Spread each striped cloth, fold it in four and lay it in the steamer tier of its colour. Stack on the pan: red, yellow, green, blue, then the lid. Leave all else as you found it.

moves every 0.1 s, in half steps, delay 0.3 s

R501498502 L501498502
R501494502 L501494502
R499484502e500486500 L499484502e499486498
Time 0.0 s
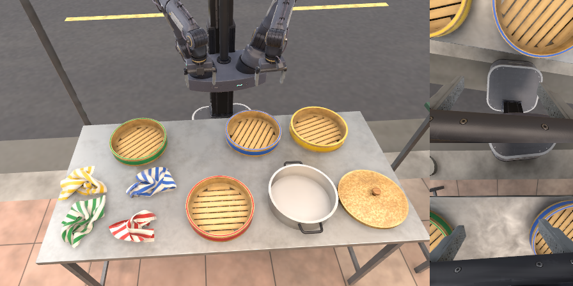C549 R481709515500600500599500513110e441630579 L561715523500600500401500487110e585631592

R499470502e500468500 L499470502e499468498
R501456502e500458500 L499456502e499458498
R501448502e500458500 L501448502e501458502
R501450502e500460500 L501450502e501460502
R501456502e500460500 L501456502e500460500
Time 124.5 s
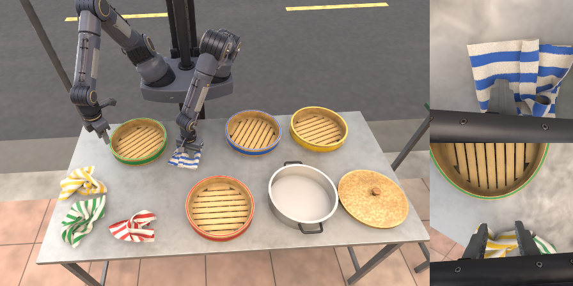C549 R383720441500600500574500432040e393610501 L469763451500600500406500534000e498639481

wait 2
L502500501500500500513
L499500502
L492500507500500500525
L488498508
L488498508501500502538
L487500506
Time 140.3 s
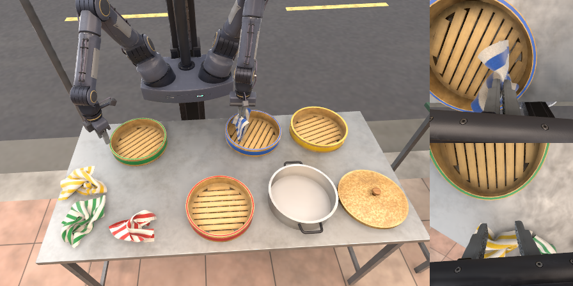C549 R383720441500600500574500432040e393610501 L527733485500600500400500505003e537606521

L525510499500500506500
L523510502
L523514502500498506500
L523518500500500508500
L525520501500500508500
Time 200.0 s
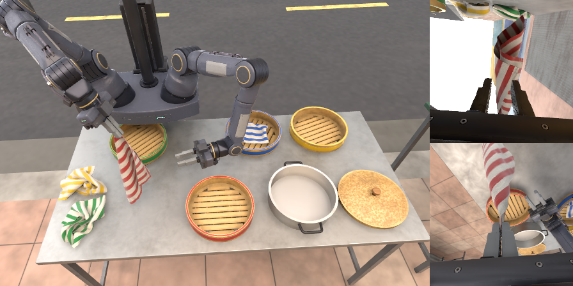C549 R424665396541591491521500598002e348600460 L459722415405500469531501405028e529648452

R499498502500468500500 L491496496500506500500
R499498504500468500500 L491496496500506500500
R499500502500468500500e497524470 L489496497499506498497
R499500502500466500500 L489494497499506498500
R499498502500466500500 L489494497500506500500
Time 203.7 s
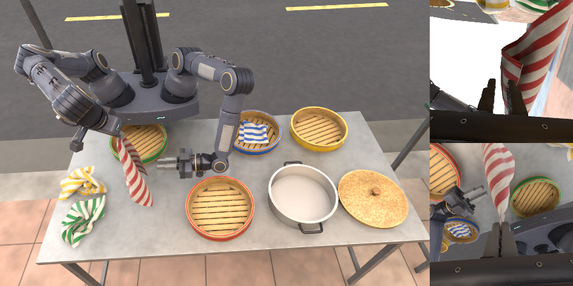C549 R424665397514591539406500535002e364621432 L442718408400499496504500400016e517648441

L494508466499528498507
R497498503 L495506474500528500500
L493508481500530500503
L490506488500528500500
L488504495500524500500
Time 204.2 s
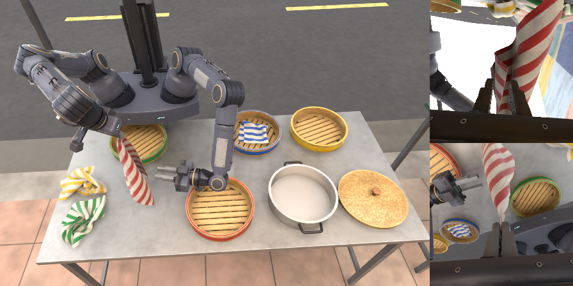C549 R424665397514591539406500535002e364621432 L441721398402500521479501402023e507658433

L485502500498516501500
L484502503
L481500506500500500500
L478500509
L474500512
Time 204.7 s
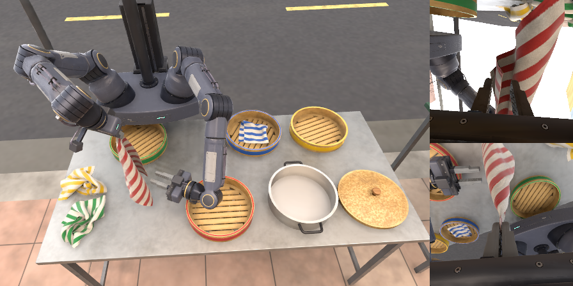C549 R424665396514591539406500535002e364621432 L438722396408500539461500408026e499666428

L473500516
L471498523
L470498525
L480498518
hold
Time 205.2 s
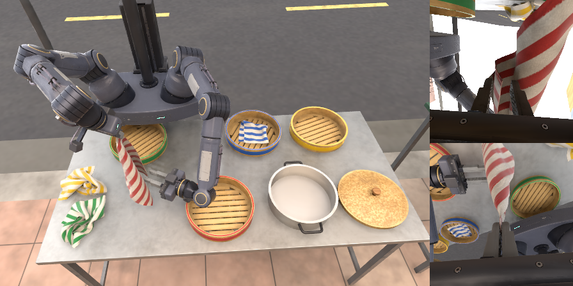C549 R424665396514591540406500535002e364621432 L431723400408500539461500408026e497664428

hold
hold
L501500502500500500474
hold
hold
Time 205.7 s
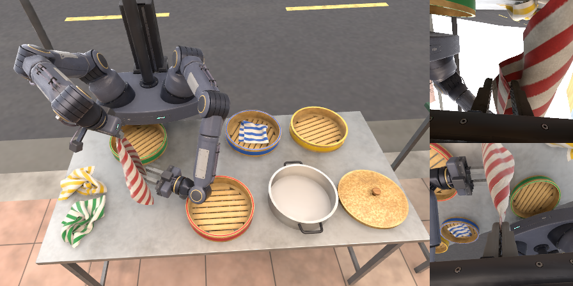C549 R424665396514591540406500535002e364621432 L429723402408500539461500408026e497663428

hold
hold
hold
hold
hold
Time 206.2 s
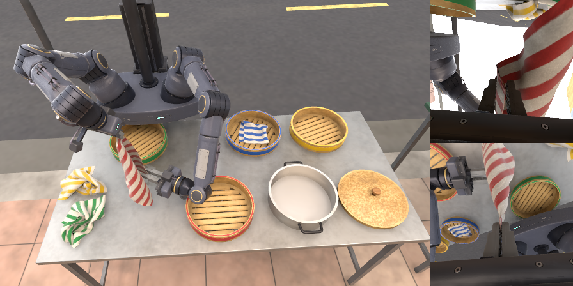C549 R424665396514591539406500535002e364621432 L429723402408500539461500408002e497663428

hold
hold
hold
hold
hold
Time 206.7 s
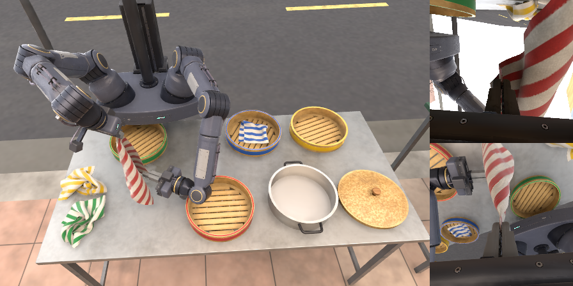C549 R424665396514591539406500535002e364621432 L429723402408500539461500408002e497663428

hold
hold
hold
hold
hold
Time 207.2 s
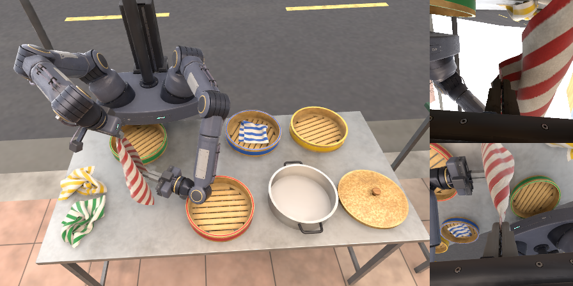C549 R424665396514591539406500535002e364621432 L429723402408500539461500408002e497663428

hold
hold
hold
hold
R491504511501508496500 L512498511499496490500
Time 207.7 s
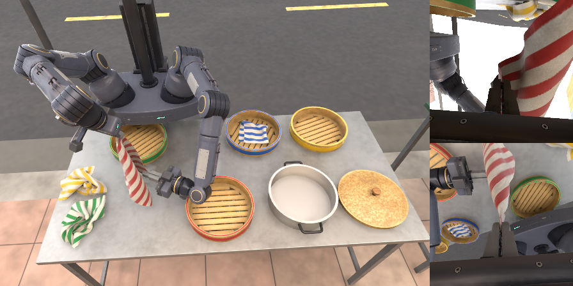C549 R424665396514591539406500535002e364621432 L429723402408500539461500408002e497663428

R485512519504516493500 L525496522496494478500
R479512521506518492500 L528494525495492474500
R479512521506518492500 L528496525497492474500
R481514520506518492500 L528494525497494476500e501438518
R481514520506518492500 L526492524497494476500
R480512518506518492500 L523492522497492476500
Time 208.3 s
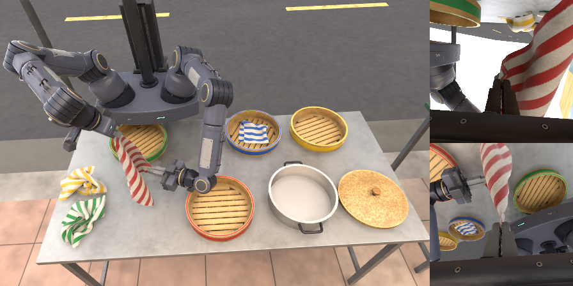C549 R420668400525588540412503547002e354619436 L435722406407517533467504406002e501649432

R481512520506518492500 L523490522497492476500
R481512520506518492500 L521486523497494476500
R481512520506518492500 L521484523497494476500
R481514520506518492500 L519484524497492476500
R481514520506518492500 L517482522497492476500
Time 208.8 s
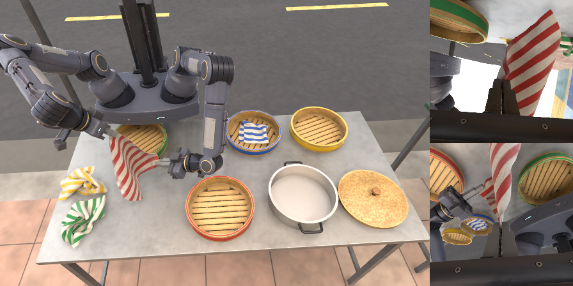C549 R415672405538583540422506562002e342617442 L442720412411538526475508403002e500631439

R480512518504518493500 L516482520497494476500
R481514520506520492500 L517480522497492474500
R481512520506520492500 L515480523497492474500
R481512520506518492500 L512478521497492476500
R483512520507518494500 L512478519497494476500
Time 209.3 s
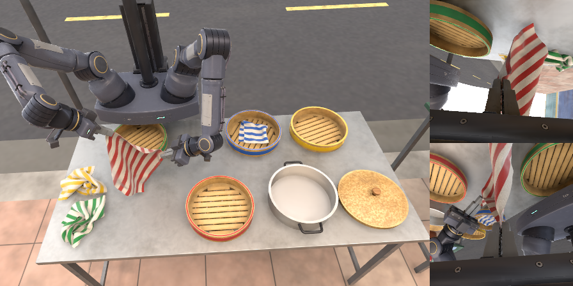C549 R410676410551578537434508575002e332614449 L447715418421559518485510402002e497615450

R481514520507518494500 L512476519497494476500
R481514520504518493500 L508474521497492476500
R481512520504518493500 L506474521497492476500
R481512520506518492500 L506474519497492476500
R482514518506518492500 L506474519497492476500
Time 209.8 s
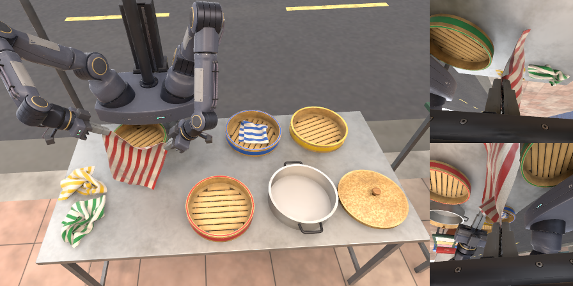C549 R405680415562572531449507586002e325612458 L450709423436576511494509401002e491602464

R483514520506518492500 L506470519497492476500
R483512520506518492500 L506470519497494476500
R483512520507518494500 L503470518497494476500
R481514520505518494500 L499468517497492476500
R481514520504518493500 L497468520497492476500
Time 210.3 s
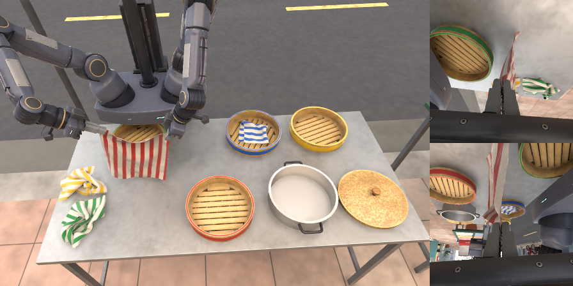C549 R400684420572565523465505594002e320611466 L451702428455589505503507400002e487593479

R483512520506518492500 L495468518497492476500
R483512520506518492500 L492466517497492476500
R484512517507518494500 L492468517498492478500
R491506511503512497500 L497480511498496486500
R497502505
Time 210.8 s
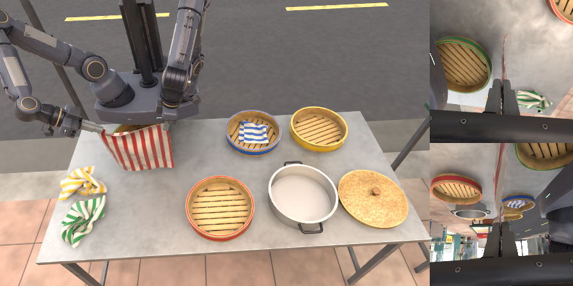C549 R394688425580559513482502598002e317609474 L450693433477597499511502401002e485589493

hold
L501500502500498500500
hold
hold
hold
